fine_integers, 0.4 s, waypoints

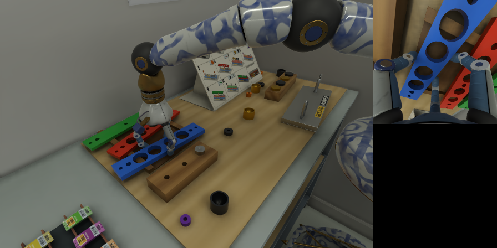R 609 346 37, 0 0 -100, 100 -9 0, 71, tips 0 -47 146, 35 22 146, -35 22 146. Base. Camera 201 628 425, 60 -58 -55, -72 -70 -5
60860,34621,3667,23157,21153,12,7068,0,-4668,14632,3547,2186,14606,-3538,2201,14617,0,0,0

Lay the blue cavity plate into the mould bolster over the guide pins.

60671,34092,5346,23137,21175,11,4658,0,-2476,14223,2137,776,14211,-2184,736,14215,-20,-8,1
